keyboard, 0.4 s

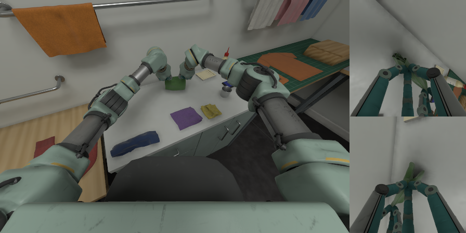R 57 434 667, -13 80 58, 1 59 -81, 0, tips 0 -10 146, 6 5 146, -4 4 147. L -53 438 660, 11 80 59, -3 -59 81, 0, tips 0 11 147, 5 -4 146, -5 -3 147. Base. Head 0 52. Camera 973, 0 79 62, 100 0 0

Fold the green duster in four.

R> f13 s26 k1 q1 z11 L> d1 f11 s24 k1 z11
